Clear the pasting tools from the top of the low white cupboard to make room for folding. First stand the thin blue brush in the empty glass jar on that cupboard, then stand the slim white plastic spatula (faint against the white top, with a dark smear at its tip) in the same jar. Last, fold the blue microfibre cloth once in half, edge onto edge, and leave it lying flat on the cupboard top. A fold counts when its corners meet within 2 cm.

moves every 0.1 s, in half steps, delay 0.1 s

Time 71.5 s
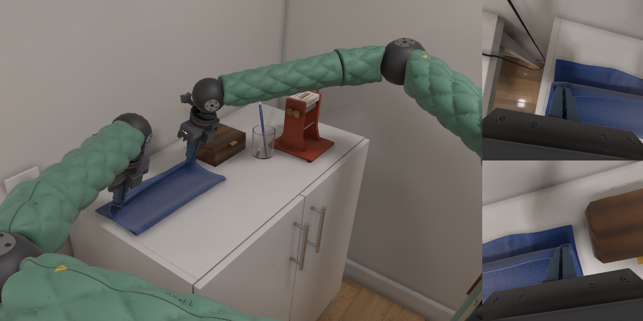C532 R470670527473594520561500579004e610596526 L432670472473594521561500579003e440599335

R494506502 L494508502
hold
hold
hold
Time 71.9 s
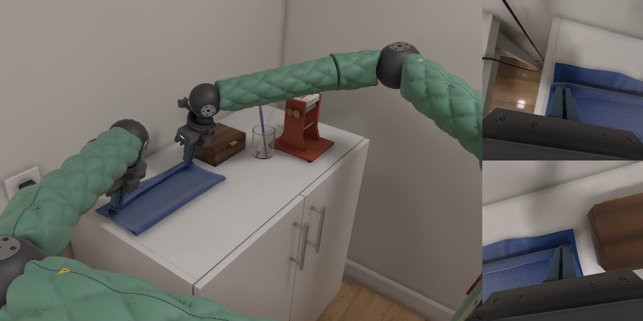C532 R468673528473594521561500579004e608597526 L431674473473594521561500579003e441601336

R502498502500500500537 L498498496500500500537
R504498504 L496498492
R506496504 L496498490
R506496502 L498496490
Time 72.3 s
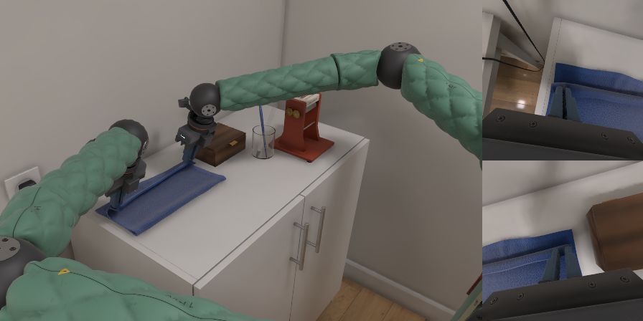C532 R469674529473594520561500579023e609598526 L430674473473594521561500579012e440601335

R504496502 L498496492
R502494500 L498494494
R502478498 L500480496
R502458496e490490496 L502458496
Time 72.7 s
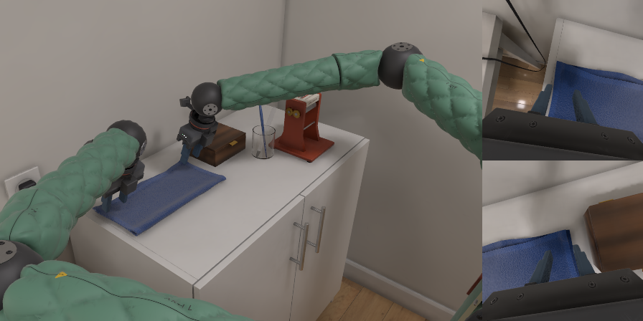C532 R470673530473594521561500579041e610598526 L429673472473594521561500579040e440601334

R510434492e494476496 L510432492
R520414484e506470498 L520414484
R535414469e520476502 L533416469
R547420461e530476503 L547420461
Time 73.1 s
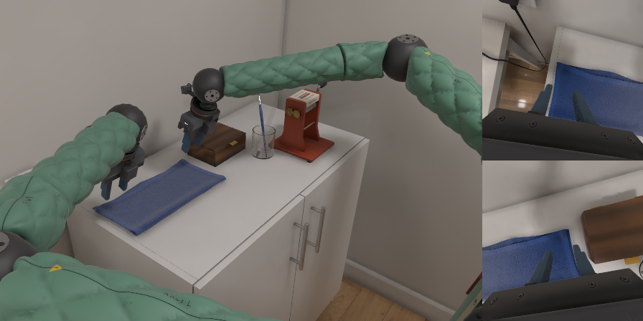C532 R472661528473594521561500579041e613592527 L431661470473594521561500579040e440595332

R557430453e534478503 L557430455
R561434451e540478503 L561436451
R563436449e536478501 L565438449
R563438449e538480501 L563440447
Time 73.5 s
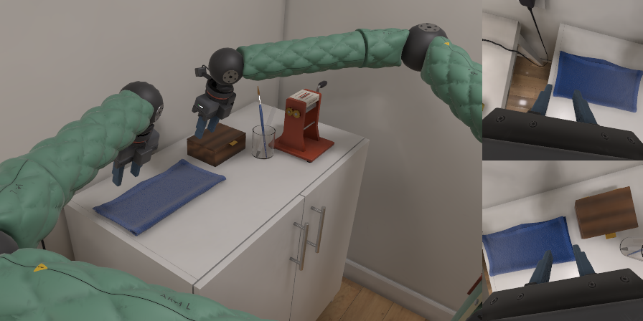C532 R483646520473594521561500579041e624585528 L443646461473594521561500579040e440587324

R559442451e536484501 L559444451
R551448455e526486500 L553450457
R539462465 L539460467
R528474475 L528474477
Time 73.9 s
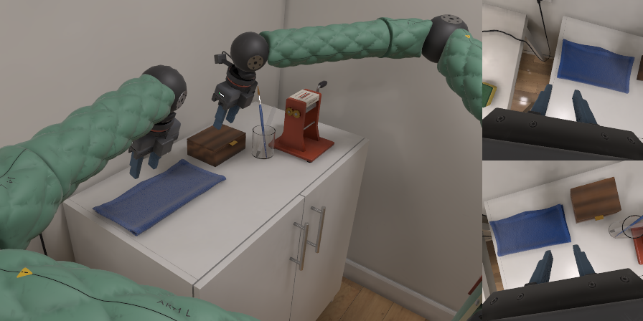C532 R496634510473594521561500579041e634580528 L455634452473594521561500579040e440580317

R514486488 L514486488
L504494494
hold
hold
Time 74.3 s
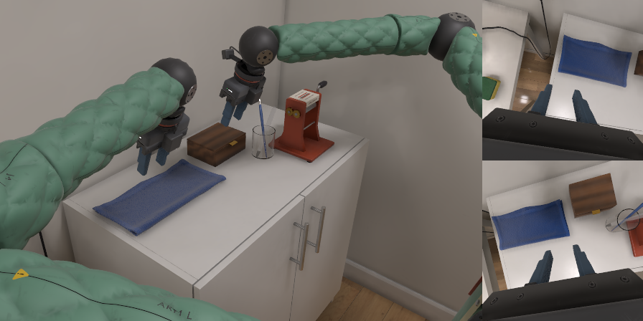C532 R499631507473594521561500579041e637579528 L459631449473594521561500579040e440578315

hold
hold
hold
R500496496
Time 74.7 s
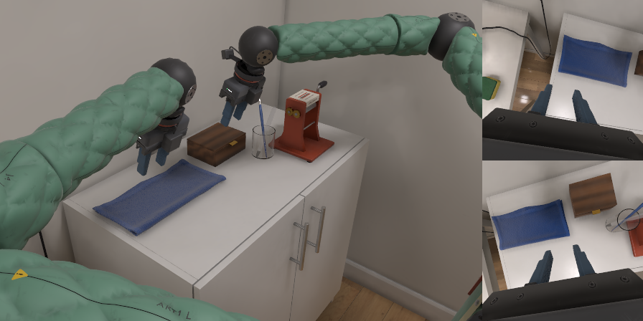C532 R499631507473594521561500579041e637579528 L459631449473594521561500579040e440578315

hold
hold
hold
hold
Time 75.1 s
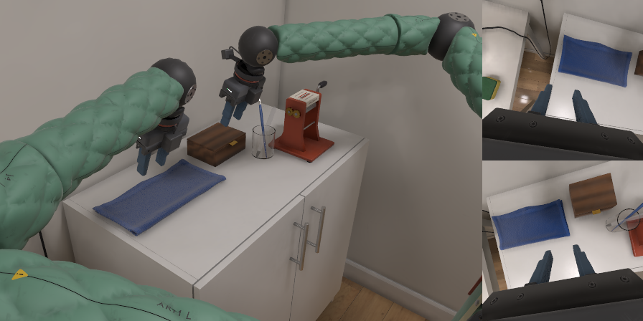C532 R499631507473594521561500579041e637579528 L459631449473594521561500579040e440578315

done
